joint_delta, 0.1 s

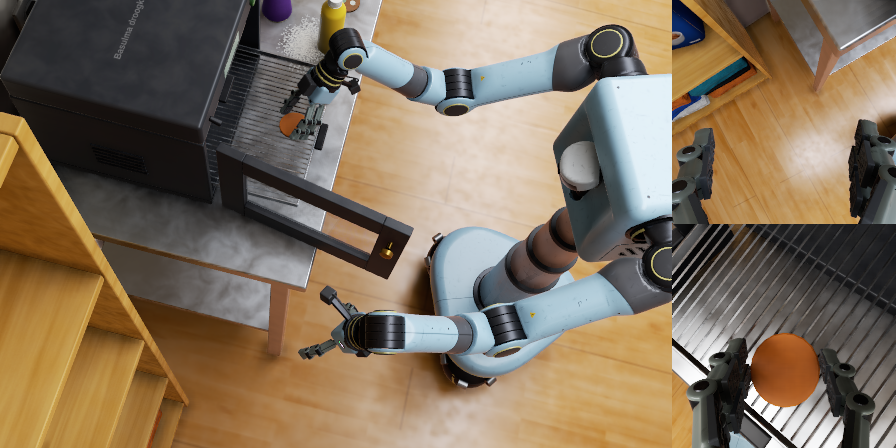R joints 57 4 73 19 -98 -12, 705 -216 1090, 49 26 -83, 33 -94 -10, 61. L joints 60 9 70 22 -107 130, 682 264 1089, 37 -24 -90, -77 -61 -16, 104. Torso joints 473. Camera 837 600 2580, -13 -35 -93, -99 11 9

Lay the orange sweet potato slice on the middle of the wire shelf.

R533488444448532548498 L500500499500500500500
